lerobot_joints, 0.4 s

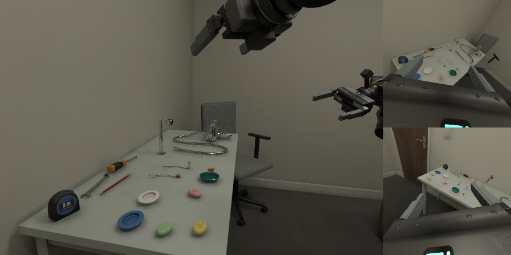R joints 57 20 -41 136 -62 -31 -109, 439 55 290, 33 91 -23, 88 -21 44, 110. L joints 82 110 -42 127 -53 4 -59, 418 543 435, 93 -8 -35, -5 -100 8, 110. Torso joints 685. Camera 55 842 370, 83 -52 -21, -53 -85 1
{"right_j1.pos": 56.5, "right_j2.pos": 20.2, "right_j3.pos": -40.8, "right_j4.pos": 135.6, "right_j5.pos": -61.7, "right_j6.pos": -30.5, "right_j7.pos": -108.7, "right_grip.pos": 100, "left_j1.pos": 81.7, "left_j2.pos": 110.4, "left_j3.pos": -42.1, "left_j4.pos": 127.4, "left_j5.pos": -53.4, "left_j6.pos": 3.7, "left_j7.pos": -59.4, "left_grip.pos": 100, "t1.pos": 685.3}

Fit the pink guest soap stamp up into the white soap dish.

{"right_j1.pos": 56.5, "right_j2.pos": 20.1, "right_j3.pos": -40.9, "right_j4.pos": 135.4, "right_j5.pos": -61.7, "right_j6.pos": -30.5, "right_j7.pos": -108.8, "right_grip.pos": 100, "left_j1.pos": 82.0, "left_j2.pos": 110.0, "left_j3.pos": -46.6, "left_j4.pos": 126.0, "left_j5.pos": -50.2, "left_j6.pos": 5.0, "left_j7.pos": -63.7, "left_grip.pos": 65, "t1.pos": 685.2}
